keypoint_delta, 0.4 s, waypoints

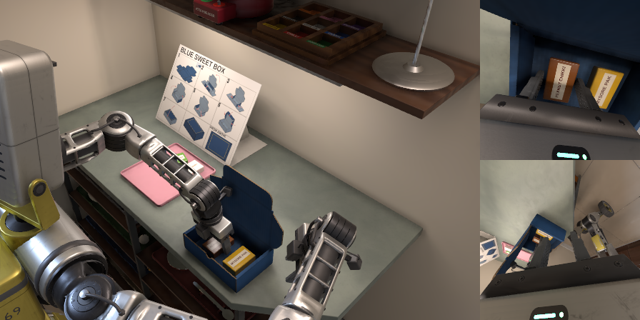R 117 823 627, -31 91 29, -5 29 -95, 40. L -59 962 819, 13 98 12, 70 0 -71, 61. Base. Camera 983, 0 63 78, 100 0 0

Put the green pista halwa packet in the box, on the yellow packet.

R500500500 L496473495502499501501500500 B500500500
